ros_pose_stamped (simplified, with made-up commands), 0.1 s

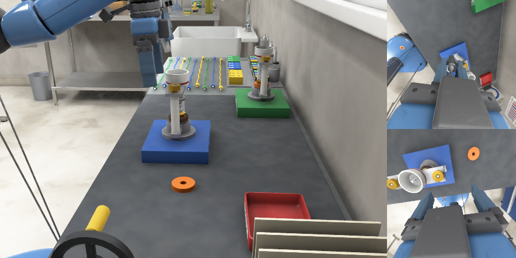R 567 -88 1076, 8 1 -100, 0 -100 -1, 94. L 560 148 1118, 26 -4 -97, 83 -50 24, 25. Base. Camera 705 -886 1288, -6 92 -39, 100 6 -1
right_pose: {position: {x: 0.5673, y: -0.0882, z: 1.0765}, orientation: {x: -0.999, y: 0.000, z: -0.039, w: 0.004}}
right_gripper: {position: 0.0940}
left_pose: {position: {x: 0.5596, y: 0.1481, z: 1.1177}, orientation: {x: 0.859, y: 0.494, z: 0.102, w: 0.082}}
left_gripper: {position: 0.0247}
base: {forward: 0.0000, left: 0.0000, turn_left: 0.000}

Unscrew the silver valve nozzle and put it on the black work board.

right_pose: {position: {x: 0.5869, y: -0.0438, z: 1.0807}, orientation: {x: -1.000, y: -0.001, z: -0.013, w: 0.001}}
left_pose: {position: {x: 0.5448, y: 0.1894, z: 1.0937}, orientation: {x: 0.909, y: 0.403, z: 0.095, w: 0.052}}
left_gripper: {position: 0.0159}
base: {forward: -0.0001, left: -0.0002, turn_left: 0.000}
